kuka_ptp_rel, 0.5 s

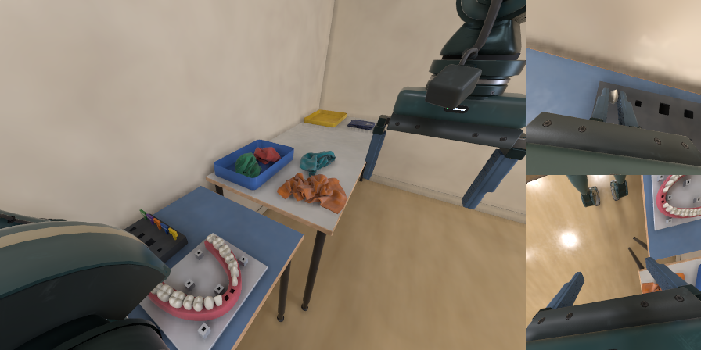R joints 125 11 -94 80 -56 98 -110, 417 6 493, 0 0 -100, 0 100 0, 110. L joints 64 108 -126 76 57 -23 -79, 65 803 87, -4 56 -83, 100 6 0, 17. Torso joints 435. Base. Camera 103 52 646, 70 49 -52, 58 -82 0

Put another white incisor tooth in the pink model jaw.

R: PTP_REL {A1 -0.04, A2 -0.06, A3 -0.03, A4 -0.06, A5 -0.02, A6 -0.01, A7 -0.02}
L: PTP_REL {A1 -2.50, A2 9.01, A3 17.40, A4 16.56, A5 -0.46, A6 -22.06, A7 4.08}
L: GRIP(12.9)
